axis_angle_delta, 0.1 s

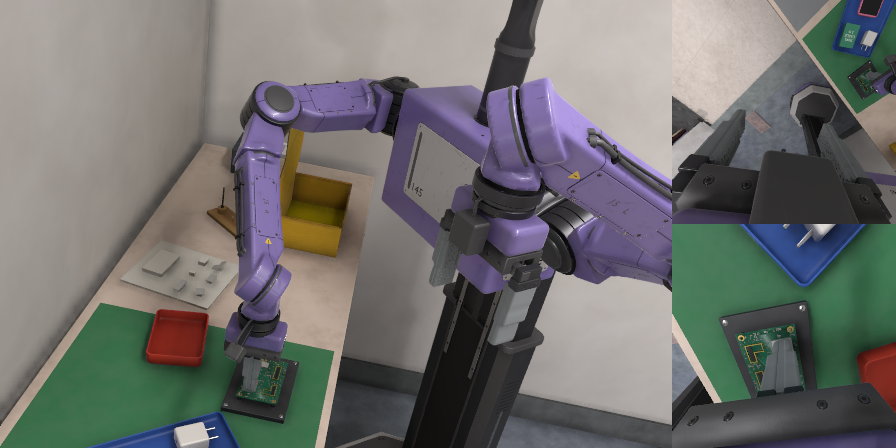R 480 29 38, 0 0 -100, 79 -61 0, 0. L 427 403 475, 0 0 -100, 0 -100 0, 94. Base. Camera 922 831 918, -49 -70 -51, -86 49 15

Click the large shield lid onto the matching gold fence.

right position: 0.0 0.0 -1.0; rotation: 0.02 -0.13 0.99 0.1
left position: 0.0 0.0 0.0
base: 0.0 0.0 0.0
